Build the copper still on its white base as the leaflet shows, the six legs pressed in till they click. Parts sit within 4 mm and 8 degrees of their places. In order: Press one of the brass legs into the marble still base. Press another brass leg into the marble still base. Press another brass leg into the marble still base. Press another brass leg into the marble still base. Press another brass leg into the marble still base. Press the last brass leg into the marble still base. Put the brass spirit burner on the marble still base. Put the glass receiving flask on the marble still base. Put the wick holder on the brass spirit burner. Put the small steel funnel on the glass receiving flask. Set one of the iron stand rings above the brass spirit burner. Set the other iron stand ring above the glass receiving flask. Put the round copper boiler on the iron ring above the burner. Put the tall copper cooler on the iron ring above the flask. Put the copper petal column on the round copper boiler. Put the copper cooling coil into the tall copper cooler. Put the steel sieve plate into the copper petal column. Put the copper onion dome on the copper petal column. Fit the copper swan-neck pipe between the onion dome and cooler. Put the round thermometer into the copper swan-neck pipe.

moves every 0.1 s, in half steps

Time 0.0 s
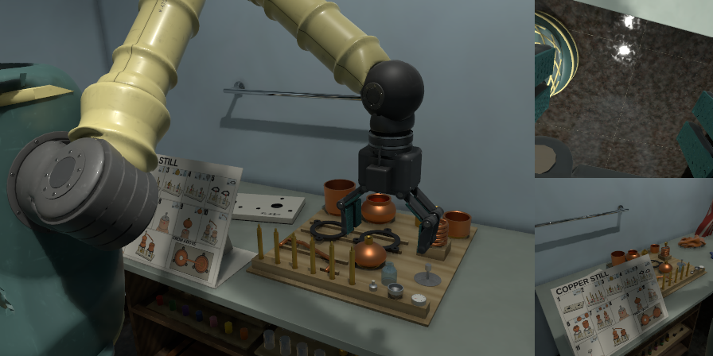C520 R543588419500600500581500441112e470472495

hold
hold
R501504501500498500500
R507508501501494499500
R513514504500490497500
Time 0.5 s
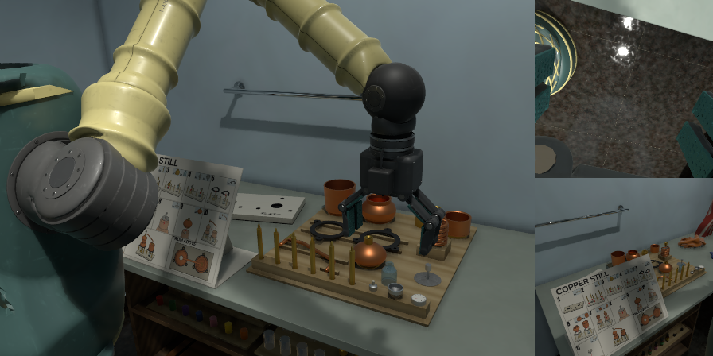C520 R544590419501600501582499443112e471472494

R516520506501486496500e515490484
R517526508501482496500e520484478
R523530507501480493500e526484475
R527536511502476491500e528484472
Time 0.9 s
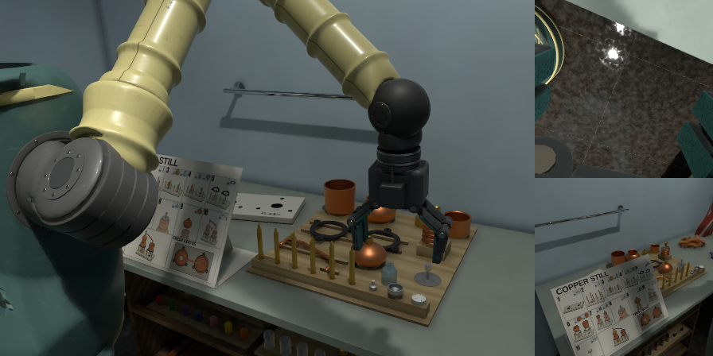C520 R549596421505600502590496456112e476469490

R528540517502474491500e531482466
R528544520501472490500e534482463
R529546524501470490500e538480459
R530548530501466490500e540480453
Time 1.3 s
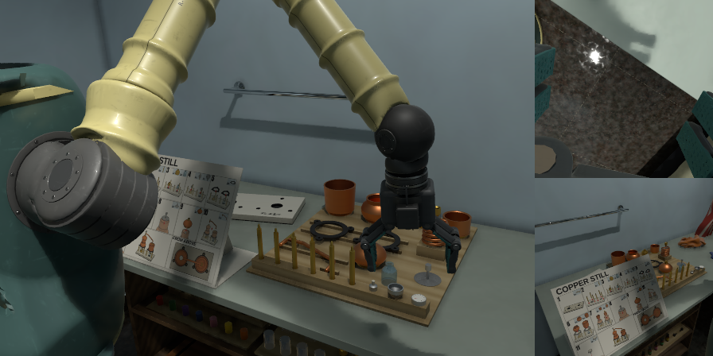C520 R555606426511599504597491477112e484466483

R527548533499466489500e542480449
R524548539499466489500e543478444
R522546544499464489500e544480440
R519546547498464487500e547482437
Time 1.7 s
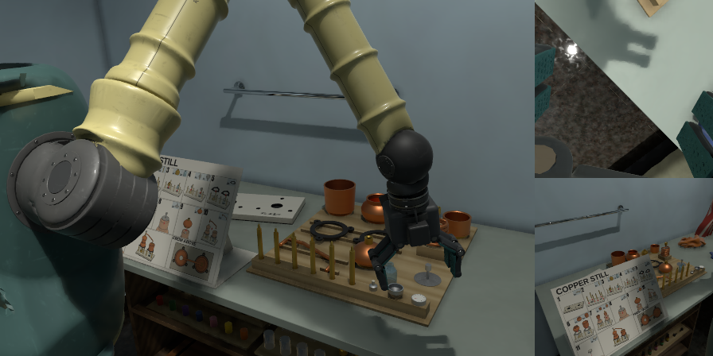C520 R560616433516598507599484500112e493462472

R515544552498464487500e545482433
R508538556498464490500e545484430
R503532562497464492500e545486427
R499526564495466493500e543486426
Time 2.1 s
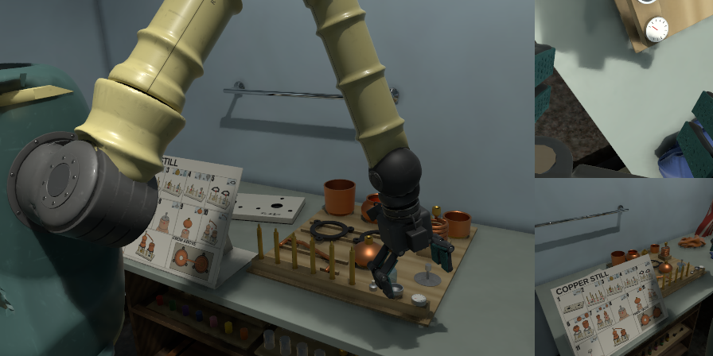C520 R563625447522597509592476530112e503459457

R493520564494466495500e542490427
R489512566494468495500e539494427
R487506561493472496500
R484502553492476500500e531500442
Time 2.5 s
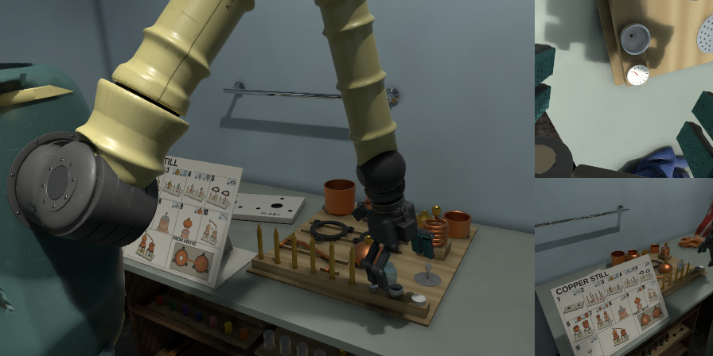C520 R561628459523597509584476549112e511458444

R480498549490478502500e538502429
R475492545490478505500e531502439
R471488544490478508500e526504448
R465484541492480509500e525506449
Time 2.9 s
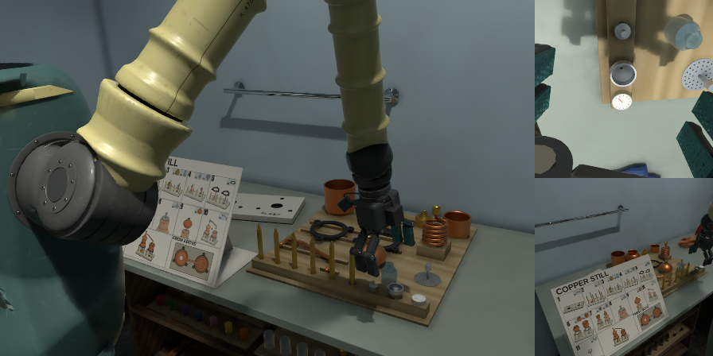C520 R554626471518598504573484566112e518459431

R463482537493480510500e523506451
R465480533494480513500e523508454
R465480530495480514500e522508458
R466480528496482513500e518508462
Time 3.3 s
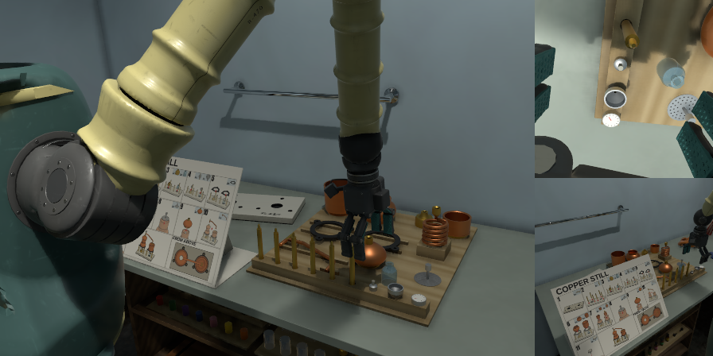C520 R546622478508600501563494577112e522460422

R469480525498486511500e515508465
R473480521499488510500e514508470
R477482517499488507500e512506475
R482488511499490507500e509506481
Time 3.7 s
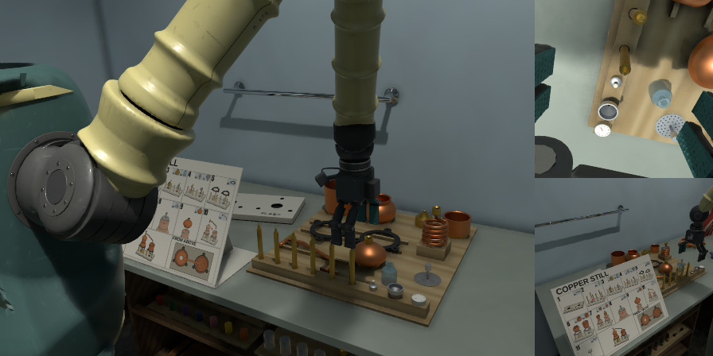C520 R541618482503600500557498582112e524461416

R486492506500494506500e506504487
R493494505500498503500e505502491
hold
hold
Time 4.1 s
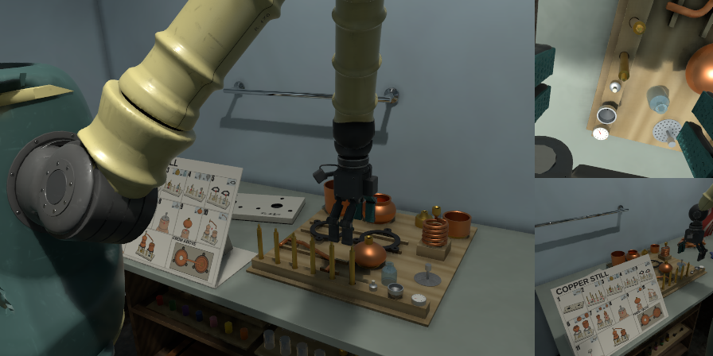C520 R540617483500600500555500584112e525461415

R497522500500500500460
R496544502500500500460
R497556503500500500460
R499556501500500500460
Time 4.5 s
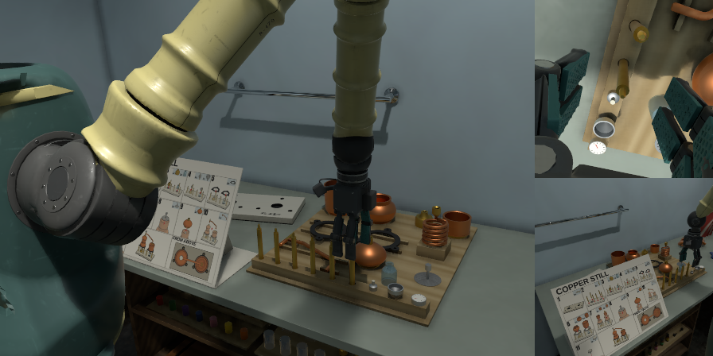C520 R539627483500600500555500584064e527464422

R499548499500500500464
R499538499
R500522500
hold
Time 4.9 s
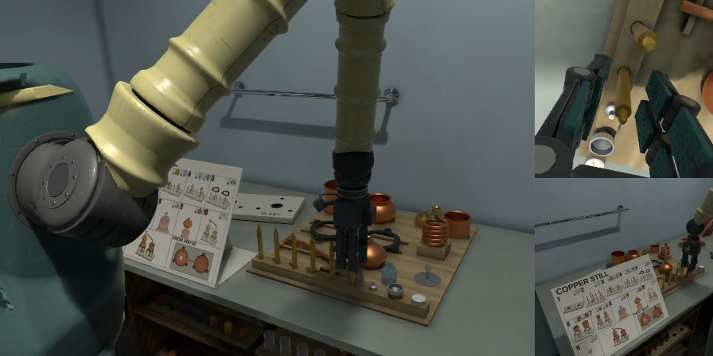C520 R539634483500600500555500584036e529469430

hold
R499498499500500500464
hold
hold
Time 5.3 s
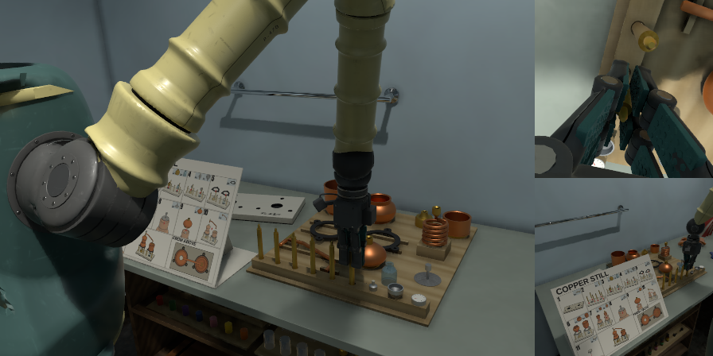C520 R539633483500600500555500584005e529469430

hold
hold
hold
hold
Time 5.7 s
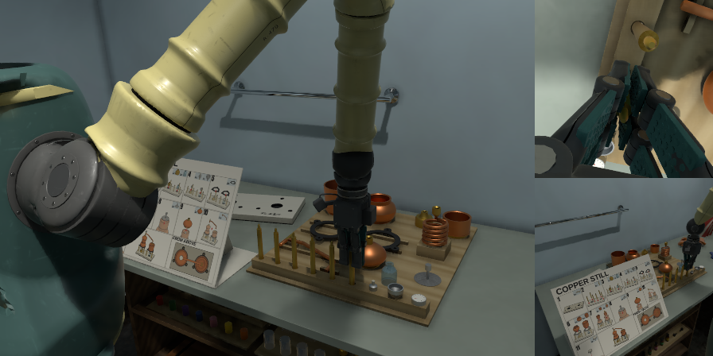C520 R539634483500600500554500584003e529468430

hold
hold
R497498500
hold
hold
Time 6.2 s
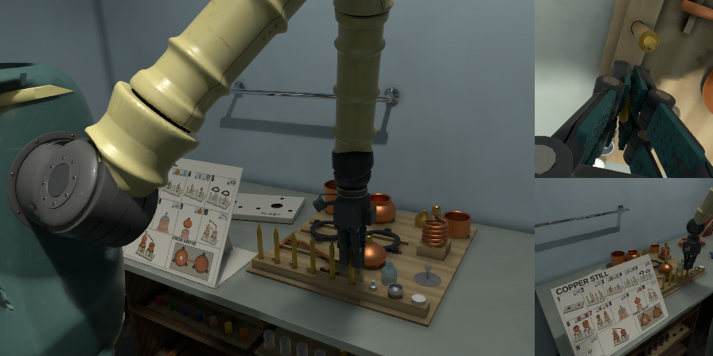C520 R539634483500600500555500584003e529468430

R499476501
R497452503
R496434513
R493432529500498500500
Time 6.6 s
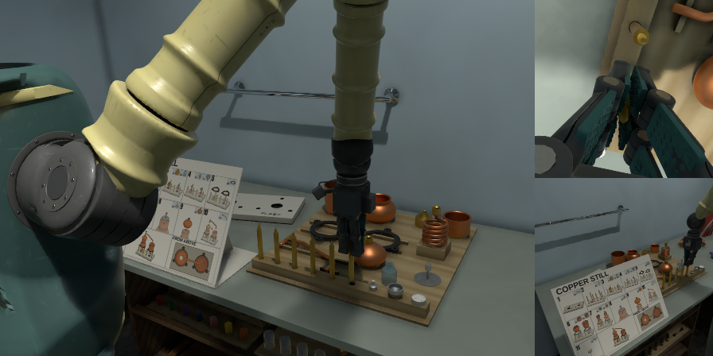C520 R539625484500600500555500584003e527464423

R487450559500494500500
R477474585500490500500
R465494598500490500500
R455502600500492500500
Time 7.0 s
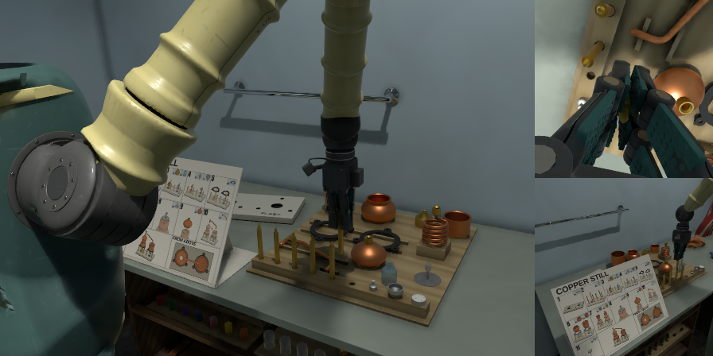C520 R535618498500600500550500587003e524463430

R446502597501492501500e489516574
R442502596501492501500e485518573
R442506593503494500500e479516576
R438506592503494500500
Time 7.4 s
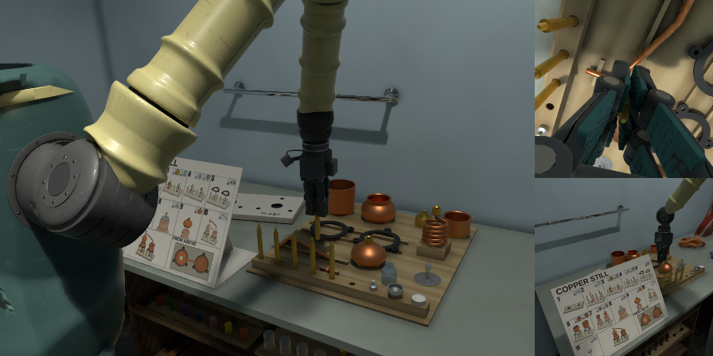C520 R522619521500600499545501590003e520467447

R436502591501494501500
R436504588500496500500
R435504589500496500500
R432504589503494500500
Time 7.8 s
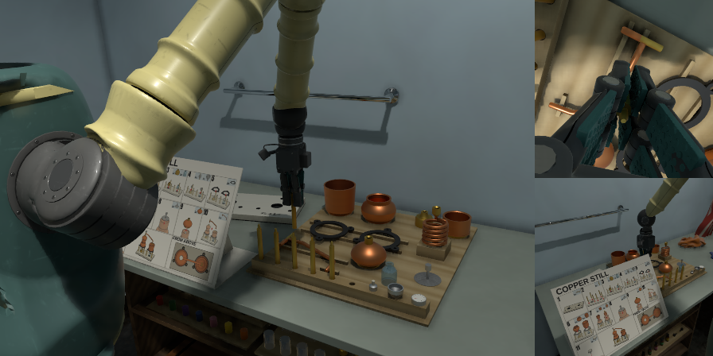C520 R508620541500600499541501591003e512470464

R430504588503494500500
R433504585
R430504585501496501500
R430504585501496501500
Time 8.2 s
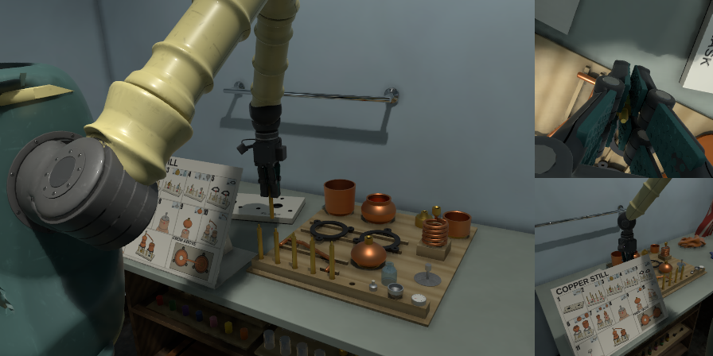C520 R492621560500600499538501593003e503475479

R429506584500496500500
R429504584501496499500
R426504584503496500500e459534557
R426504584501496501500
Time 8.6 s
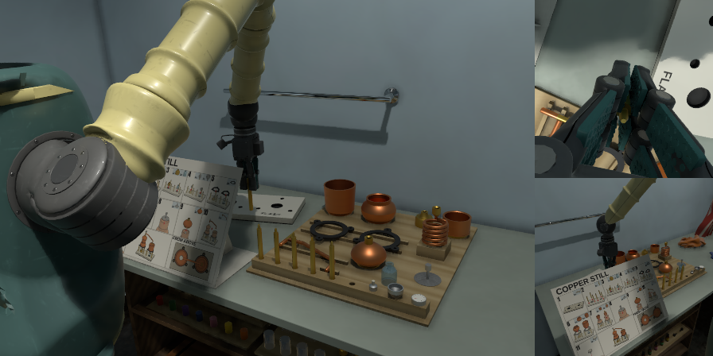C520 R476622579500600499535501594003e494482493

R430506582501496501500
R427504583501496499500
R424504583501496499500
R426504581
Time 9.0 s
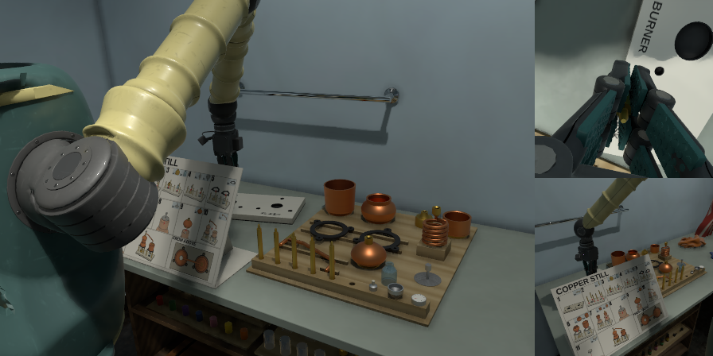C520 R460623597500600499532501595003e482491505

R429504581501498501500
R431508575503496500500
R442516561e462550539
R461520540e489548527
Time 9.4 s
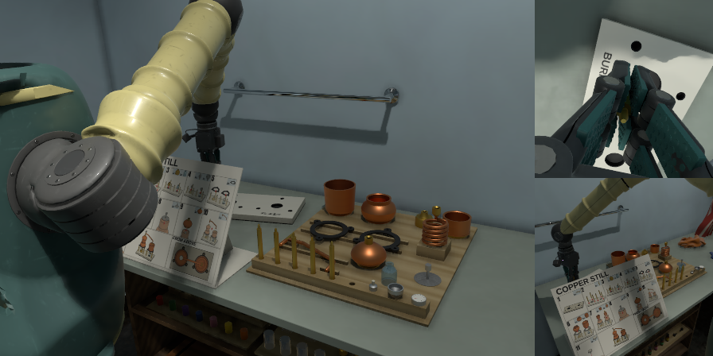C520 R445625613500600499530501595003e472502515

R482514519e499528513
R499506504e502510504
hold
R499498499500498500500
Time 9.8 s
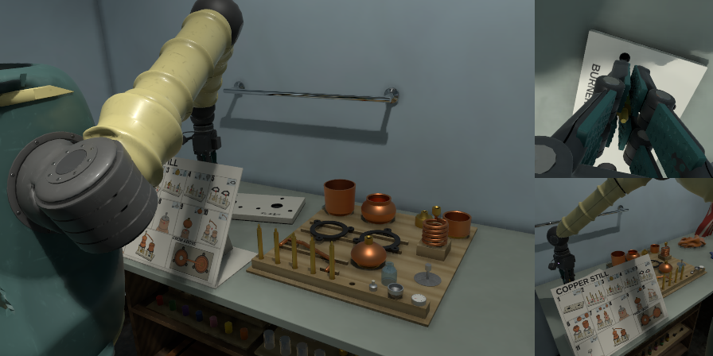C520 R443627615500600500530500595003e472506517

hold
hold
hold
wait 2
R503500500
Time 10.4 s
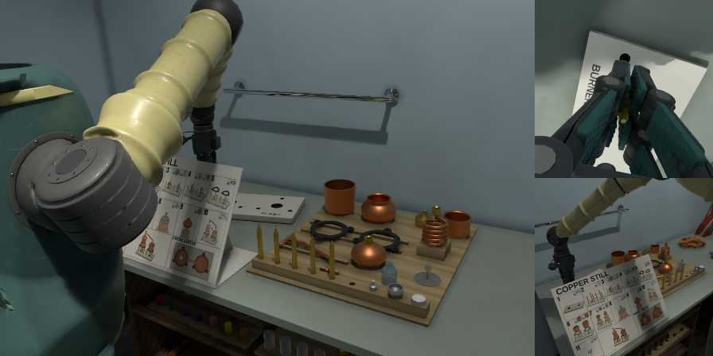C520 R443627616500600500529500596003e472506517

hold
hold
hold
R494514500500502500500
R490528502
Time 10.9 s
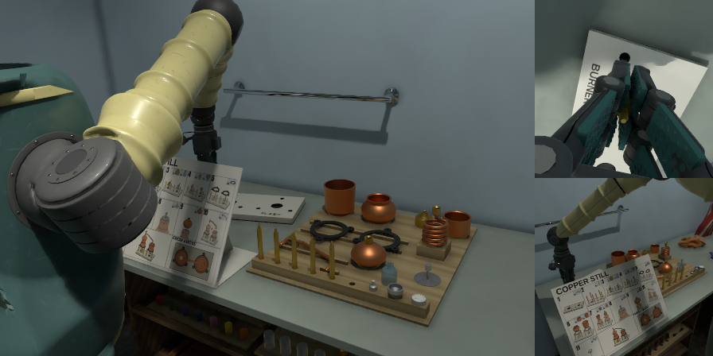C520 R443628616500600500530500595003e472507517

R492530500
R497524500e510520507
R500520500e520524505
R500522500e517522502
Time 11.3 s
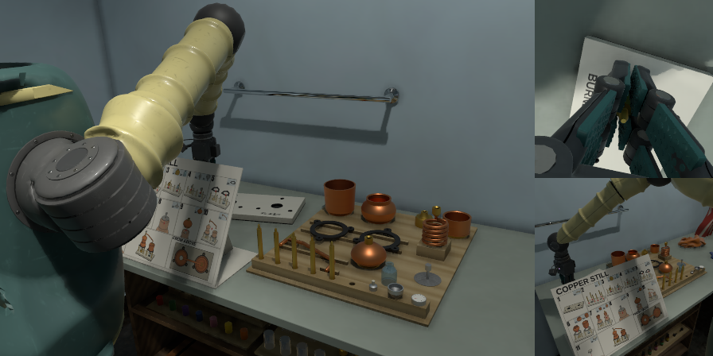C520 R442633616500600500530500595003e473512519

R500524500
R500518500
R500518500
R500516500
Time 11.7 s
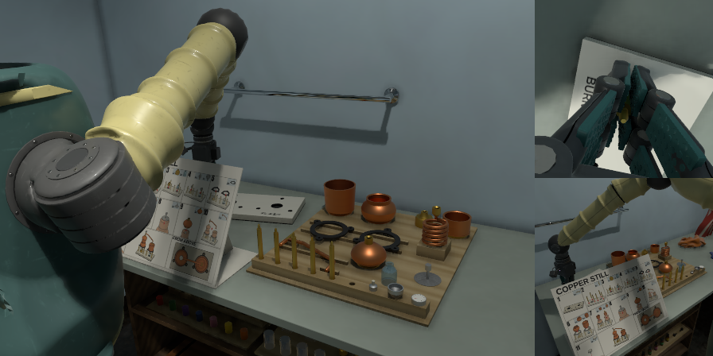C520 R442635616500600500530500595003e474514519

R500504500
R500490500
R500486500
hold
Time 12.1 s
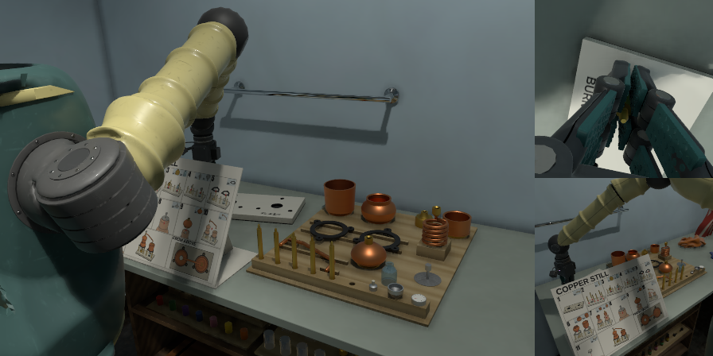C520 R442635616500600500530500595003e474513519

hold
R500492500500500500524
R500498500
hold
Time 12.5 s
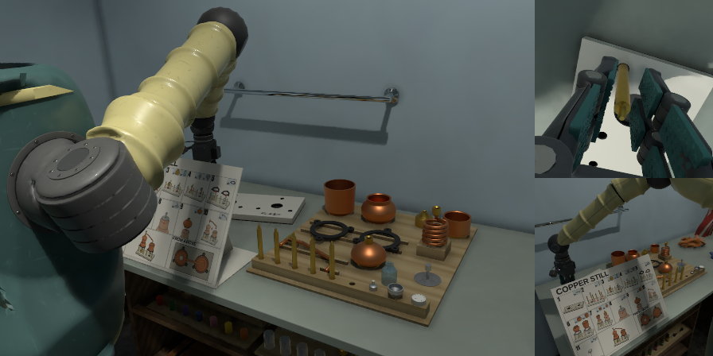C520 R442635616500600500530500595030e474513519

hold
R499504499
hold
hold
hold
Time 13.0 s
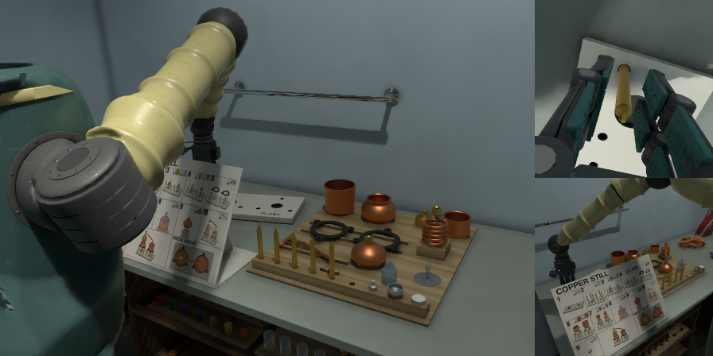C520 R441635616500600500530500595030e474513519

R500476500
R500452500500500500506
R503436497
R505436491
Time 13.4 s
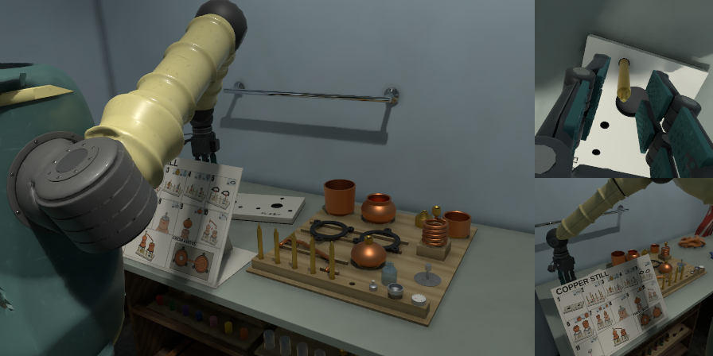C520 R442627616500600500530500595036e474508517

R517442475500502500500
R532456453499504501500
R546470431499504501500e549446452
R556482418500506500500e556444445
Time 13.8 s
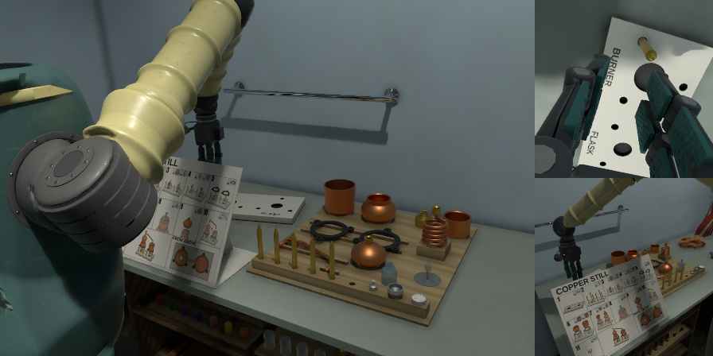C520 R447617608500600500532500595036e480496509

R561488412500506500500
R561490409497506500500
R560490411497506500500
R561490412
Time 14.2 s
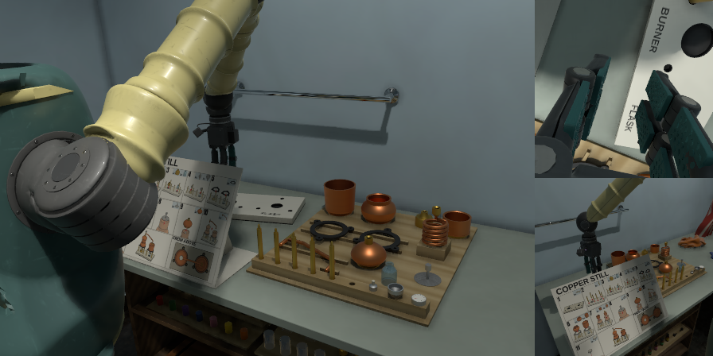C520 R460615589500600500536500593036e491484496

R561488412499504501500
R561488409497506500500
R560488411499506499500e542464433
R561490412499506499500
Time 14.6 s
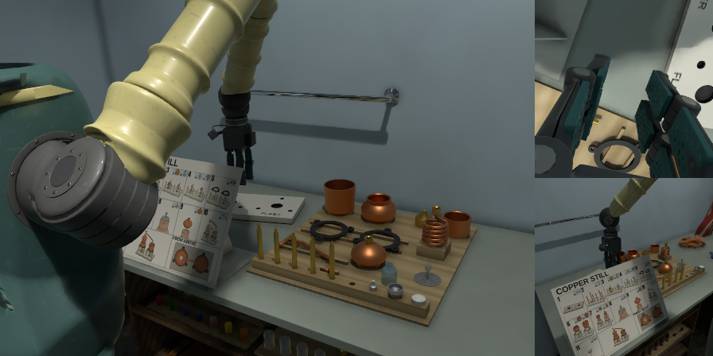C520 R475612568500600501540500592036e500475481

R561490412499506501500
R561490412497506500500
R560488411499506499500
R558488412499506499500
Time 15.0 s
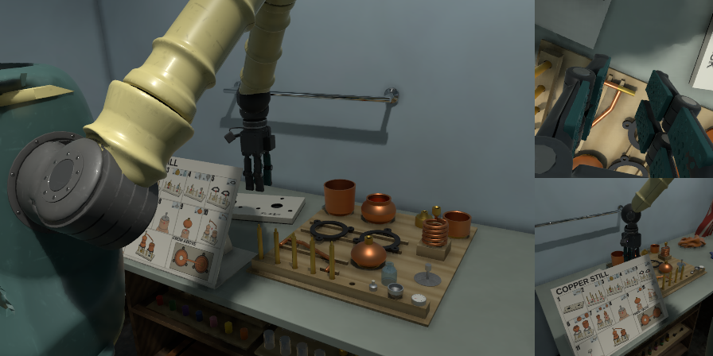C520 R487610551500600500544500590036e508467465

R560492414
R561498412497504500500e539486422
R561504412499506501500
R561510412499506499500
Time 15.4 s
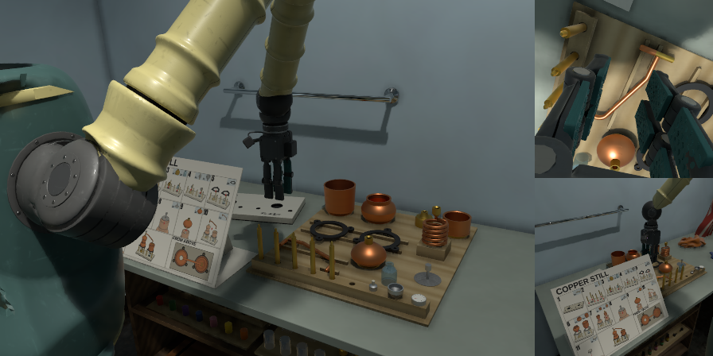C520 R502609529499600501547500588036e516464447

R558514412499506499500
R557518414499506499500
R560518414499506499500
R561518412499506499500e531504431
